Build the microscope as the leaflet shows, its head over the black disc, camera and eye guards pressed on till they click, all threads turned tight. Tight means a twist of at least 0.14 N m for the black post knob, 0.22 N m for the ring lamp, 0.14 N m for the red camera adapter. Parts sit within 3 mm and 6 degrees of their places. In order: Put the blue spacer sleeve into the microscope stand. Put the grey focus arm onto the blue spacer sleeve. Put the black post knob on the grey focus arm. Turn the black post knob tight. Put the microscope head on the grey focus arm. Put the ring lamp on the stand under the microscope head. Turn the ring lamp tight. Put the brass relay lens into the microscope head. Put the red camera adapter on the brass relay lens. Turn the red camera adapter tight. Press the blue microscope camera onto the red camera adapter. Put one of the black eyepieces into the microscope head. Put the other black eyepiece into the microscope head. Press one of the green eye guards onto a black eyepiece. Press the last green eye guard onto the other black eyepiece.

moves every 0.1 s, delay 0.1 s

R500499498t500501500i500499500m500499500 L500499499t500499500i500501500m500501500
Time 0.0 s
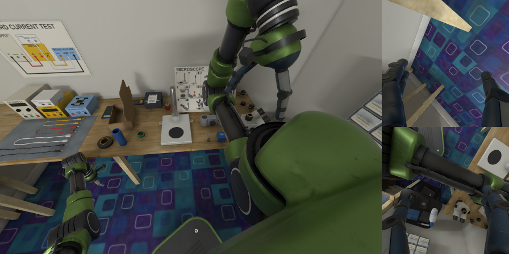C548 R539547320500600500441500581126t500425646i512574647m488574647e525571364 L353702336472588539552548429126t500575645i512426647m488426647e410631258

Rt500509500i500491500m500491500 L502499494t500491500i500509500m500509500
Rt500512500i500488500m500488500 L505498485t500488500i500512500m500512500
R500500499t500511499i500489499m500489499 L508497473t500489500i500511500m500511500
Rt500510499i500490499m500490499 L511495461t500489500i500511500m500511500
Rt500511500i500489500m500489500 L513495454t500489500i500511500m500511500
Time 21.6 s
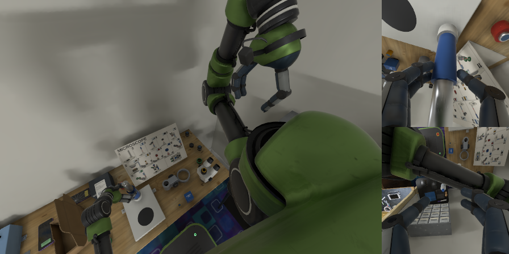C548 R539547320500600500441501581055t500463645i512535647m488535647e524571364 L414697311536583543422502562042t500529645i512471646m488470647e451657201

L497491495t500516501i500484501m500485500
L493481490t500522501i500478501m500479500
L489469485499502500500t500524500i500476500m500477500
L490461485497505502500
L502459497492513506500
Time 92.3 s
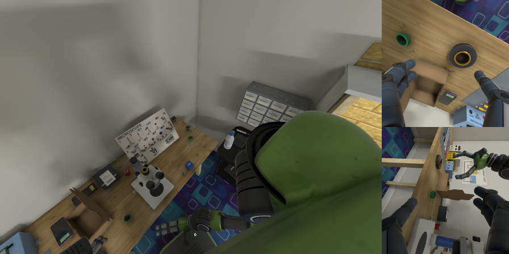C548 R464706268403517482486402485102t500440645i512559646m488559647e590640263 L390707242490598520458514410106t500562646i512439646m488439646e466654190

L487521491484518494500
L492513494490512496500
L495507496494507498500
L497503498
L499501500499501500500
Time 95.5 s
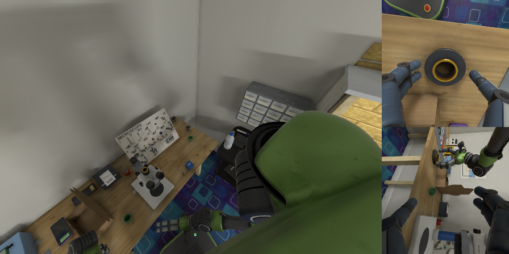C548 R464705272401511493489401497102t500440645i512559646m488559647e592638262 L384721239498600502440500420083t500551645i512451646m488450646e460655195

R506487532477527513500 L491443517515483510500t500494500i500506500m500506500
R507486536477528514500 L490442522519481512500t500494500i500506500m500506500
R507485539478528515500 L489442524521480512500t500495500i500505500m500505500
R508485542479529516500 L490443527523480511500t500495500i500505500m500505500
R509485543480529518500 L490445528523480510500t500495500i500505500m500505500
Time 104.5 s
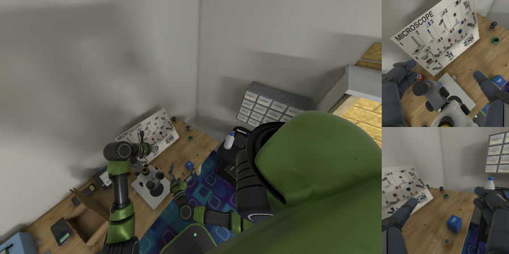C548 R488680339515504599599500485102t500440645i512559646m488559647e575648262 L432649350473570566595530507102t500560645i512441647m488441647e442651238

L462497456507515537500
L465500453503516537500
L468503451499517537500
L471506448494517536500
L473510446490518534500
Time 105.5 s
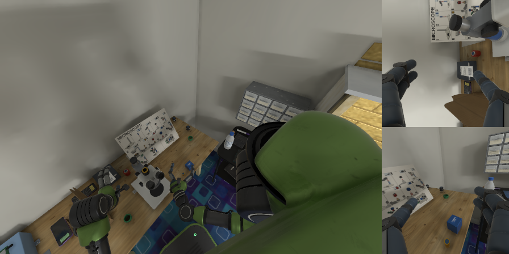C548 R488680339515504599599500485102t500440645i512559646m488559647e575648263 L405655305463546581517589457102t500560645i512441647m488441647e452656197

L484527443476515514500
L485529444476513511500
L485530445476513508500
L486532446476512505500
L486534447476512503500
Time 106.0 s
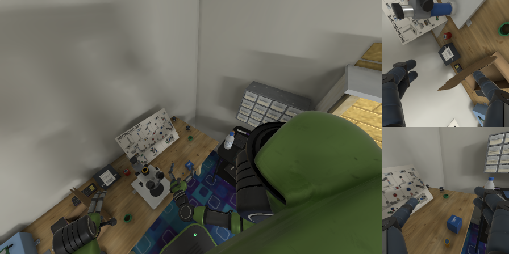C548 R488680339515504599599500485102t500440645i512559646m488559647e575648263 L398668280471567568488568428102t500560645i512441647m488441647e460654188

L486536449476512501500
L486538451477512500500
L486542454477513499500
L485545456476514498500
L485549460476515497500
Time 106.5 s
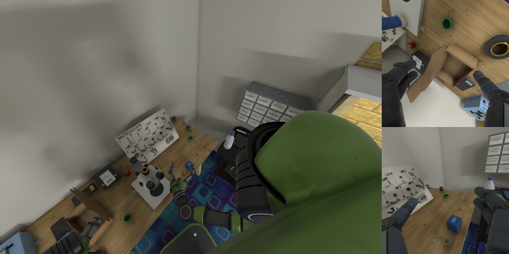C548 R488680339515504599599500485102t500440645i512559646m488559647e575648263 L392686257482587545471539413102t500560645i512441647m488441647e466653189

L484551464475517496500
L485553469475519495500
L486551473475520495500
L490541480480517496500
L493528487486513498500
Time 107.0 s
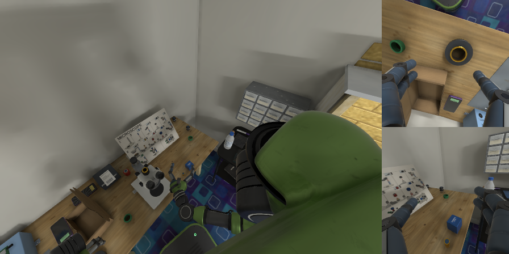C548 R488680339515504599599500485102t500440645i512559646m488559647e575648263 L386709241497599512447509416102t500560645i512441647m488441647e462655194

L496517493491508499500
L498511496494506500500
L499506498496503500500
hold
hold
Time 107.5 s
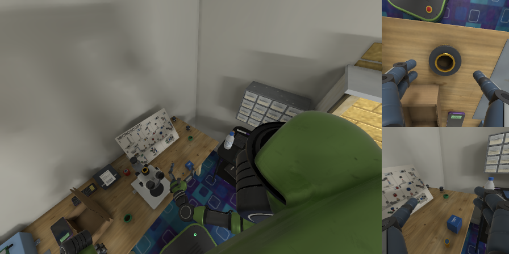C548 R488680339515504599599500485102t500440645i512559646m488559647e575648263 L385715238500600500438500421102t500560645i512441647m488441647e460655195

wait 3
L501500500
hold
L501500500
hold
hold
L501508500
L501517500
L501526500
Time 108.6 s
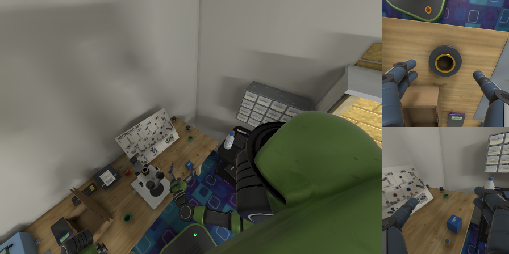C548 R488680339515504599599500485102t500440645i512559646m488559647e575648263 L385717239500600500438500421102t500560645i512441647m488441647e460655195

L500529499
L501527499
L501521499
L500512500
hold
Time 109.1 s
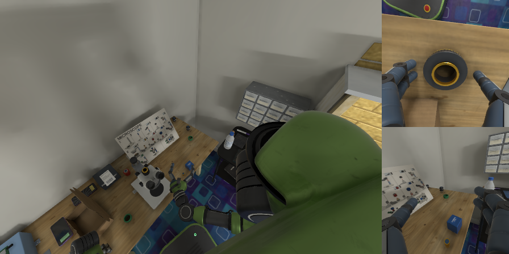C548 R488680339515504599599500485102t500440645i512559646m488559647e575648263 L385729238500600500438500421102t500560645i512441647m488441647e459655196

hold
hold
Lt500495500i500504500m500504500
Li500505500
Lt500495500i500505500m500505500
Lt500495500i500505500m500505500
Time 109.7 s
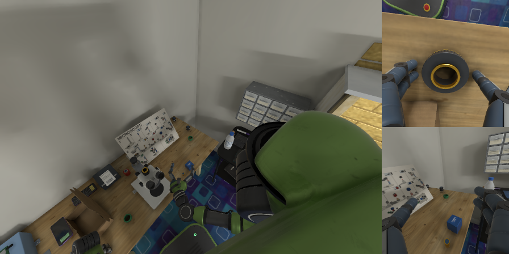C548 R488680339515504599599500485102t500440645i512559646m488559647e575648263 L385729239500600500438500421095t500556645i512444646m488444647e459656196

Lt500495500i500505500m500505500
Lt500495500i500505500m500505500
Lt500495500i500505500m500505500
Lt500495500i500505500m500505500
Lt500495500i500505500m500505500
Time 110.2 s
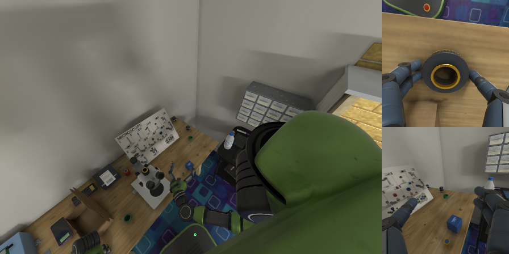C548 R488680339515504599599500485102t500440645i512559646m488559647e575648263 L385729238500600500438500421080t500549645i512452646m488452647e459655196

Lt500495500i500505500m500505500
Lt500495500i500505500m500505500
Lt500499500i500501500m500501500
Lt500488500i500508500m500508500
Lt500477497i500517499m500517499
L501498500t500470494i500523497m500523497
L500490500t500472494
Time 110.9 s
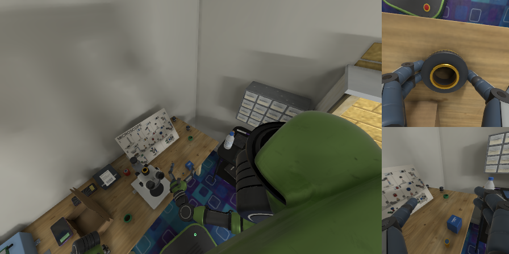C548 R488680339515504599599500485102t500440645i512559646m488559647e575648263 L385729239500600500438500421070t500543645i512456647m488455647e459655196

L500479500501499500500t500471493i500524496m500525496
L497466503505495502500t500472494
L494457508509490505500
L490450514515484508500
L488445519520480510500
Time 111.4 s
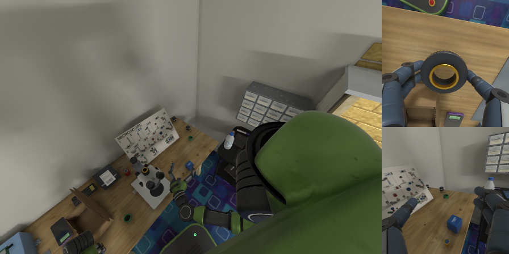C548 R488680339515504599599500485102t500440645i512559646m488559647e575648263 L383714241494599510447505415070t500543645i512456646m488455647e461655195

L487443523523478510500
L487443526524478510500
L489444527525479509500
L491444528526481508500
L493445529526482507500
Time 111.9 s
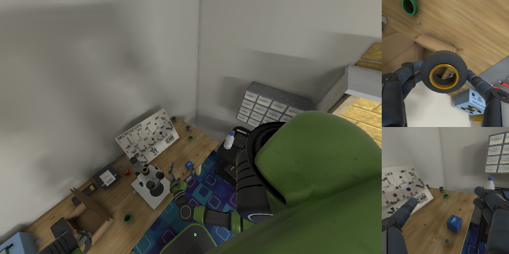C548 R488680339515504599599500485102t500440645i512559646m488559647e575648263 L377689254471587539474533409070t500543645i512456646m488455647e462655195

L495446531526483506500
L498447534527483504500
L500448537527484502500
L503451540527486500500
L505454542528487498500
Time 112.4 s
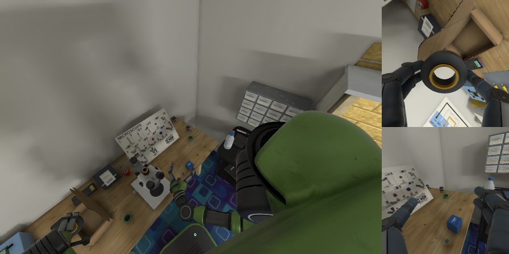C548 R488680339515504599599500485102t500440645i512559646m488559647e575648263 L375664270453564561494566425070t500543645i512456646m488456647e458656196

L508459546528488496500
L511464549527489493500
L514470554525490491500
L517475556523491488500
L519482558521492486500
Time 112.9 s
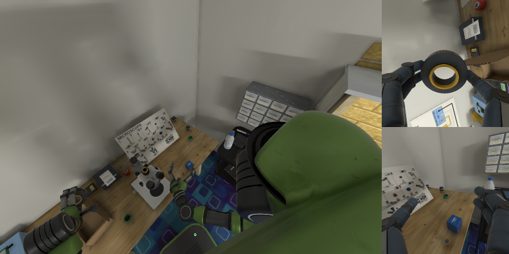C548 R488680339515504599599500485102t500440645i512559646m488559647e575648263 L380648294446542573513590458070t500543645i512456646m488456647e451657203

L522487559520493485500
L524492559517493483500
L524496556514494483500
L517498538509496488500
L509500518
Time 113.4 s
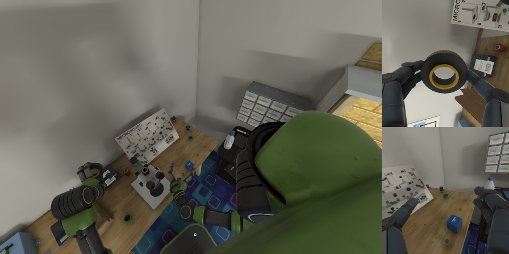C548 R488680339515504599599500485102t500440645i512559646m488559647e575648262 L390645318447537576538591483070t500543645i512456646m488456647e444656214

hold
hold
hold
hold
hold
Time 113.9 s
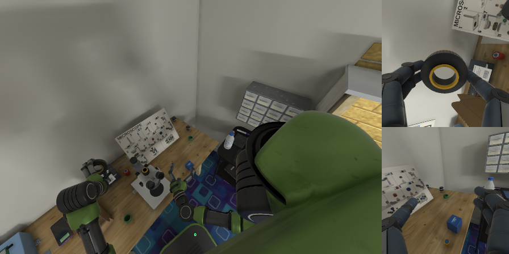C548 R488680339515504599599500485102t500440645i512559646m488559647e575648263 L390645320447537577540590484070t500543645i512456646m488456647e444656215

hold
R501500500 L501499499
hold
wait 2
L510501519504498493500
L521503540507495485500
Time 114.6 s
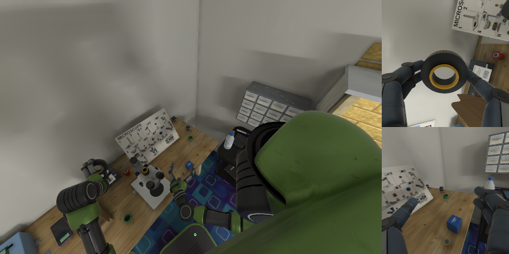C548 R488680339515504599599500485102t500440645i512559646m488559647e575648262 L391645320447537577540590484070t500543645i512456646m488456647e443656216

L529505554508492480500
L533506556506491478500
L535508555505490477500
L537509553503489476500
L538510551502487474500
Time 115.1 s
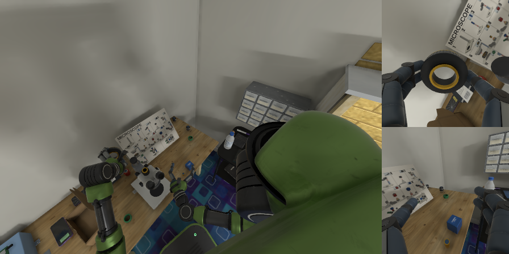C548 R488680339515504599599500485102t500440645i512559646m488559647e575648262 L404648343450545573567574500070t500543645i512456646m488456647e441653232

L540511549500485472500
L543512546498482470500
L545512542496481468500
L547511536493479468500
L548511528491479467500
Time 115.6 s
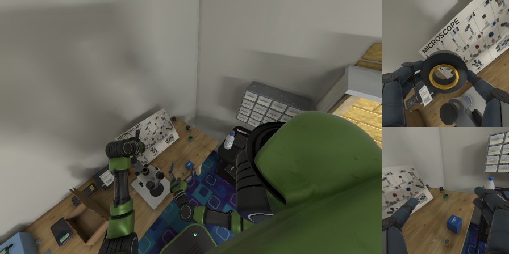C548 R488680339515504599599500485102t500440645i512559646m488559647e575648262 L422654364457568559590539520070t500543645i512456646m488456647e442645252

L551510520489478468500
L553511513487478469500
L556512505486479471500
L559514499485480474500
L560516493485482477500
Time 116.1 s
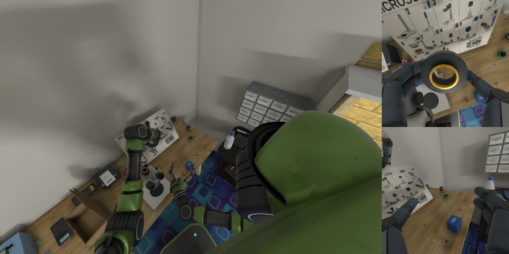C548 R488680339515504599599500485102t500440645i512559646m488559647e575648262 L446661371480593532588502548070t500543645i512456646m488456647e446637264

L560517488485483481500
L558519484486485485500
L557520482487486489500
L555523479489487493500
L552524479492488496500
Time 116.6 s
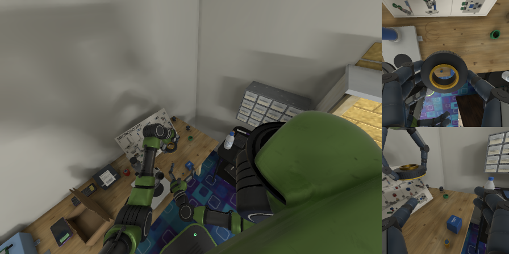C548 R488680339515504599599500485102t500440645i512559646m488559647e575648262 L474670366500600507572495569070t500543645i512456646m488456647e454635265

L542520481495491499500
L530515485497494500500
L519510489499496501500
L511506493
L506502496
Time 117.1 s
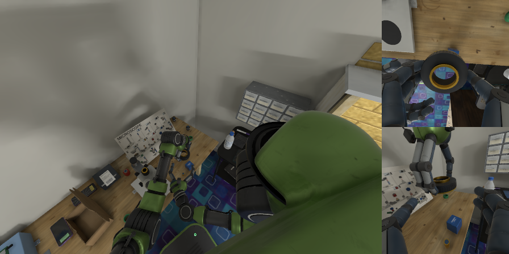C548 R487680339515504599599500485102t500440645i512559646m488559647e575648262 L489678359501600500563500578070t500543645i512456646m488456647e460638262

hold
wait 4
R500499498 L499499498
L499498498
R499498498
R499499498
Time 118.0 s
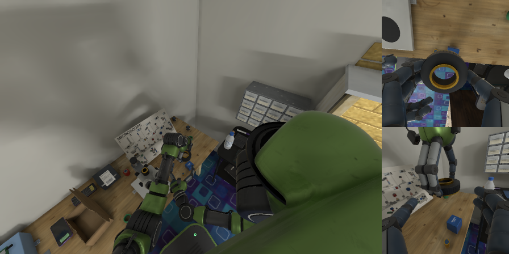C548 R488680339515504599599500485102t500440645i512559646m488559647e575648262 L490678358501600500563499578070t500543645i512456646m488456647e460638261

hold
hold
hold
R501499509501500500500
R503499521
R505499532
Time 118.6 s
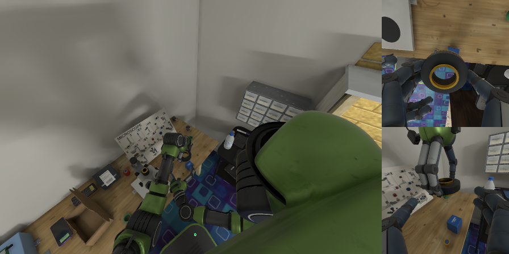C548 R488680341515503599599500485102t500440645i512559646m488559647e573648259 L490678358501600500563499578070t500543645i512456646m488456647e460638261

R506499536
R505500532
R504500525
R503500514
hold
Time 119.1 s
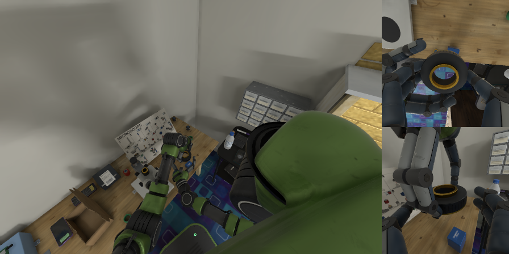C548 R490680355516503599599500484102t500440645i512559646m488559647e566650251 L490678358501600500563499578070t500543645i512456646m488456647e460638261

hold
hold
Rt500505500i500495500m500496500
Ri500494500
Rt500505500i500494500m500496500
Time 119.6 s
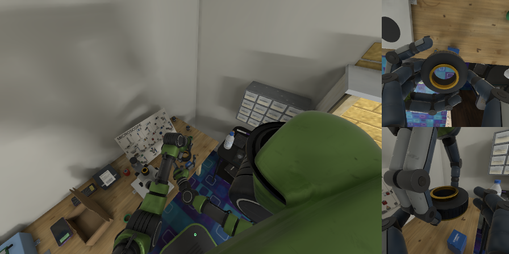C548 R490680356515503599599500485095t500443645i512555646m488556647e565650251 L490678358501600500563499578070t500543645i512456646m488456647e460638261

Rt500505500i500494500m500495500
Rt500505500i500494500
Rt500505500i500494500m500495500
Rt500505500i500494500m500495500
Rt500505500i500494500m500495500
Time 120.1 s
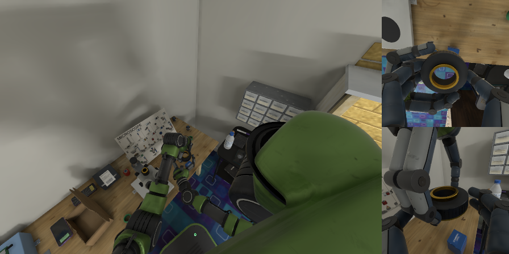C548 R490680356515503599599500485081t500450645i512547646m488550647e565650251 L490678358501600500563499578070t500543645i512456646m488456647e460638261

Rt500505500i500494500m500495500
Rt500505500i500499500m500495500
Rt500500501m500495500
Rt500499500m500499500
Rt500511499i500491500m500493500
Rt500523497i500483499m500485499
Rt500531494i500477497m500478497
hold
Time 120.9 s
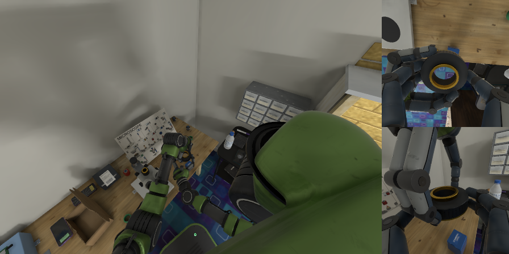C548 R490680356515503599599500485070t500456645i512542646m488544647e565650251 L490678358501600500563499578070t500543645i512456646m488456647e460638261

Rt500530494i500477496m500476496
R500499498500500499500
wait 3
Lt500479497i500518498m500519498
L499498499t500493500i500506500m500506500
Lt500501500i500499500m500499500
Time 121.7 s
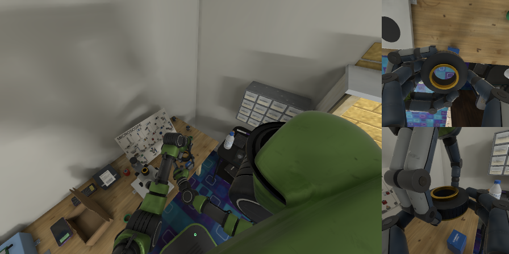C548 R490680356515503599599499485071t500456645i512544646m488543646e565650251 L490678358501600500563499578074t500545645i512454647m488454647e460638261

Ri500475496m500478497 Lt500502500i500498500m500498500
Lt500503500i500497500m500497500
L500497498t500503500i500496500m500496500
L500488498t500512500i500489500m500489500
L499477498500499500500t500519500i500482500m500482500
L493463497498498496500m500487500
R499500498 L485456493495497491500i500492500
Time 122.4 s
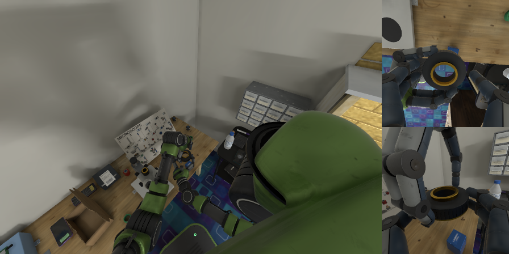C548 R490680356515503599599499485071t500456645i512544646m488543646e565650251 L490673358501600500562499578104t500560646i512440647m488439647e460637262

R494505491501496499500 L471456486491496483500t500503500
R488512483501492497500 L458461478488496476500
R480521471501486494500 L449467471492496474500
R475529462502482492500 L447470465498497478500
R472533456501479492500 L450474460506497486500
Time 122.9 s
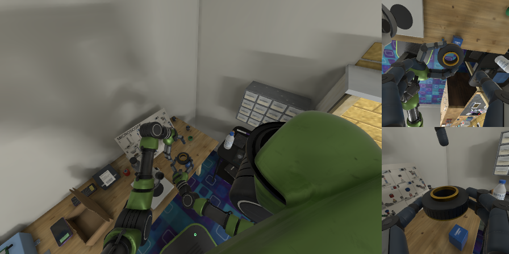C548 R485686349504502600600495496071t500456645i512544646m488543646e569649253 L475655350530595490556490582113t500566645i512435647m488436647e446639260

R472534454501477492500 L453477456513497495500
R472534454499477494500 L458483452518497507500
R471533454498476495500 L464489450520497519500
R468530453497477498500 L474495453517498529500
R465526453497477500500 L481500458513499536500
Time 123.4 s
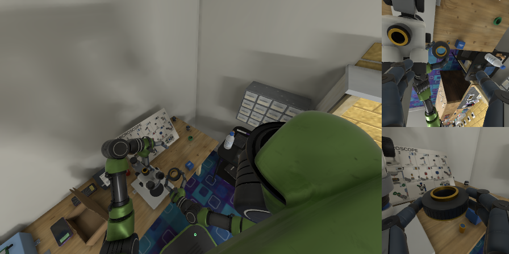C548 R472701329470503595594485530071t500456645i512544646m488543646e573649261 L456647332525596514554474580113t500566645i512435647m488436647e443651239

R460517455496478506500 L487504464507501539500
R456509460496480510500 L490509469503501538500
R457501475496485512500 L490517481500501528500
R461498492497490510500 L490525492499501516500
R468497510498495506500 L489530501
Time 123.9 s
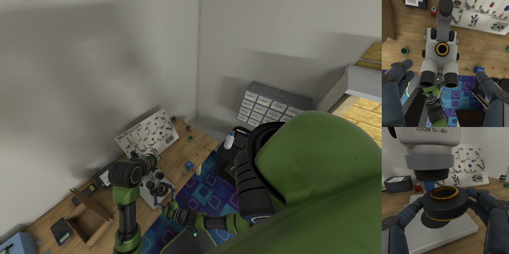C548 R453707313444502583582497556071t500456645i512544646m488543646e564652267 L448651319475594523562497578113t500566645i512435647m488436647e448655225

R474498520 L490532505500500502500
R481499522 L490533507
R486499518 L491532507
R493500511 L492528505
L494521504
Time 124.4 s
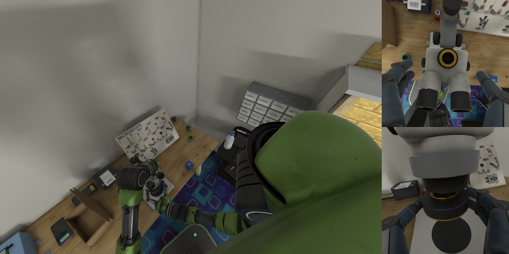C548 R443707321441501581581500559071t500456645i512544646m488543646e556655265 L444666322472593522562500578113t500566645i512435647m488436647e448656220

R500499500 L497512502
L499506500
L500501499
hold
hold
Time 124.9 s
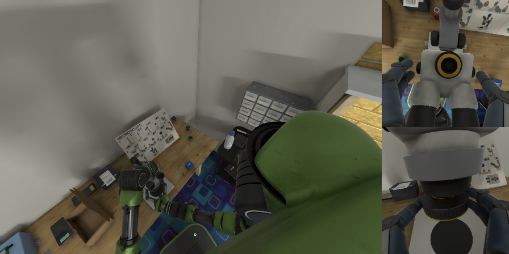C548 R443707322441501581581500559071t500456645i512544646m488543646e556655265 L442670323472593523563500578113t500566645i512435647m488436647e448656219

hold
hold
L501499500
hold
hold
L501500499
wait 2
Lt500496500i500503500m500503500
L501500500t500495500i500504500m500504500
Lt500495500i500504500m500504500
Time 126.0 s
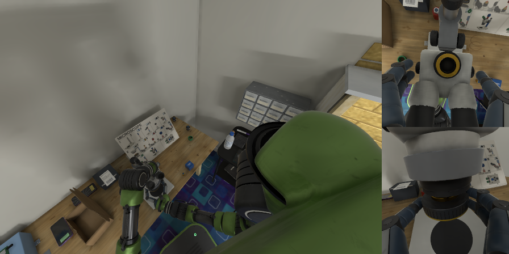C548 R443707322441501581581500559071t500456645i512544646m488543646e556655265 L443670323472593523563500578109t500564645i512437647m488437647e448656219

Lt500495500i500504500m500504500
L500500499t500495500i500504500m500504500
Lt500495500i500504500m500504500
Lt500495500i500504500m500504500
Lt500495500i500504500m500504500
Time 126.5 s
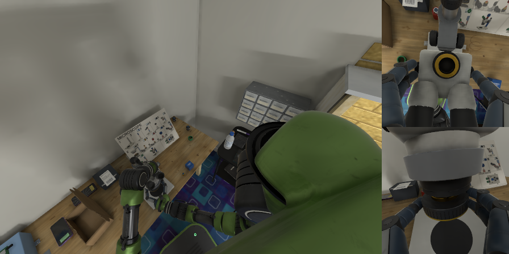C548 R443707322441501581581500559071t500456645i512544646m488543646e556655265 L443670323472593523563500578096t500556645i512443647m488443647e448656219

Lt500495500i500504500m500504500
Lt500499500i500504500m500504500
Li500504500m500499500
Lt500495500i500502500m500503500
Lt500485500i500508501m500510501
Lt500476498i500515500m500517500
Lt500475498i500518500m500519500
Lt500475498i500520500m500520500
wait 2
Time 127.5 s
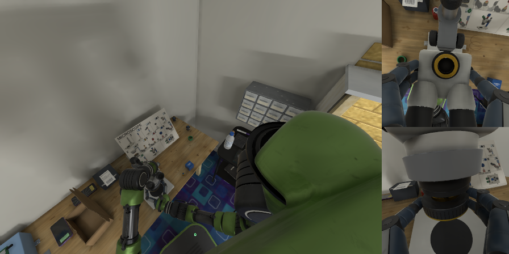C548 R443707322441501581581500559071t500456645i512544646m488543646e556655265 L443671323472593523563500578086t500550645i512447647m488447647e448656219

hold
R501497499500500501500
R503495499500500502500
R503494499
R502495499
R500495499500500501500
R500494499
